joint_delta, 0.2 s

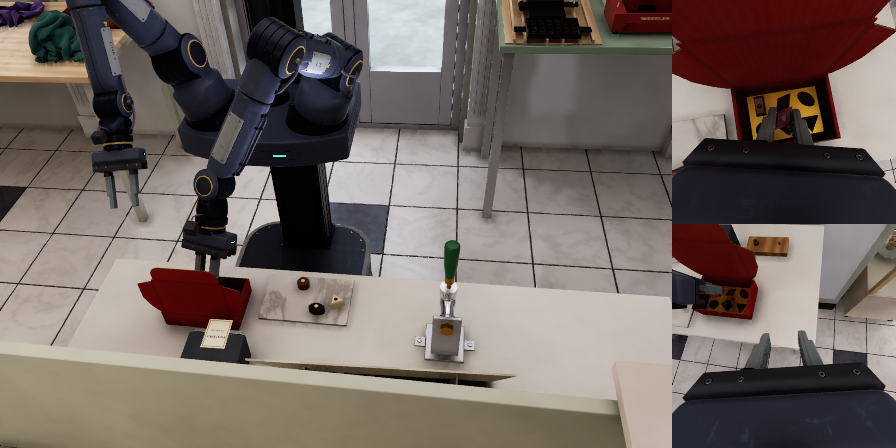R joints 5 19 -11 136 162 15 -14, 437 -243 942, 63 14 -77, 21 -98 -1, 40. L joints -22 63 0 93 85 -21 93, 572 -24 840, 51 -12 -85, -23 -97 -1, 21. Torso joints 548. Base. Camera 1373 472 1835, -70 -17 -69, -16 98 -7

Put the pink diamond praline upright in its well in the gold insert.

L502504500494500502497496 B500500500
